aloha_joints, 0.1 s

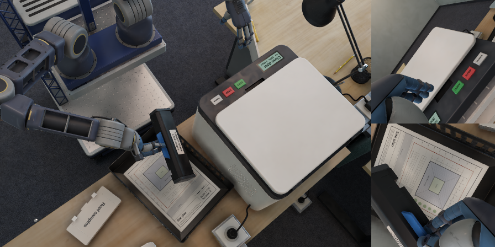R joints 60 65 85 112 126 -44 -37, 700 -58 171, 27 91 -32, 3 -34 -94, 0, tips 13 34 104, 17 45 105, 1 44 105, -11 42 101. L joints 1 -9 -24 104 15 50 -32, 579 272 410, 0 0 -100, -100 0 0, 81, tips 13 10 103, 18 -89 104, 3 -89 105, -11 -90 102. Torso joints 508. Camera 998 -248 1247, -28 26 -92, 56 83 6
[0.010, -0.149, -0.426, 1.824, 0.265, 0.880, -0.560, 1.00, 0.013, 0.010, 0.103, 0.018, -0.089, 0.104, 0.003, -0.089, 0.105, -0.011, -0.090, 0.102, 1.046, 1.130, 1.489, 1.947, 2.207, -0.776, -0.648, 0.00, 0.013, 0.034, 0.104, 0.017, 0.045, 0.105, 0.001, 0.044, 0.105, -0.011, 0.042, 0.101, 0.508]

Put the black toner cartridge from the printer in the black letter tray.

[0.010, -0.149, -0.426, 1.822, 0.264, 0.882, -0.559, 1.00, 0.013, 0.010, 0.103, 0.018, -0.089, 0.104, 0.003, -0.089, 0.105, -0.011, -0.090, 0.102, 0.968, 1.271, 1.530, 1.753, 2.241, -0.953, -0.895, 0.00, 0.016, 0.069, 0.081, 0.016, 0.023, 0.092, 0.004, 0.031, 0.098, -0.010, 0.041, 0.101, 0.508]
